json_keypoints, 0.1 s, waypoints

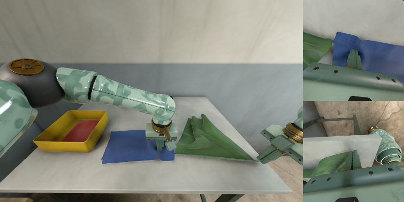R 428 -408 871, 0 26 -97, -98 -17 -5, 2. L 485 -35 854, 0 0 -100, -1 100 0, 0. Base. Head 0 32. Camera 225 0 1243, 85 0 -52, 0 -100 0
{"right": {"points": [428.0, -438.7, 986.5, 438.9, -405.9, 871.1, 417.5, -409.6, 870.1]}, "left": {"points": [484.6, -34.7, 973.8, 484.9, -24.8, 853.8, 485.0, -44.8, 853.8]}, "base": [0.0, 0.0, 0.000], "head": [0.000, 0.551]}

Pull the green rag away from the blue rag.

{"right": {"points": [428.9, -444.1, 986.2, 440.4, -411.8, 870.6, 416.9, -415.9, 869.5]}, "left": {"points": [485.3, -34.7, 964.3, 485.1, -23.7, 844.4, 485.2, -44.2, 844.2]}, "base": [0.2, 0.0, 0.000], "head": [-0.002, 0.551]}
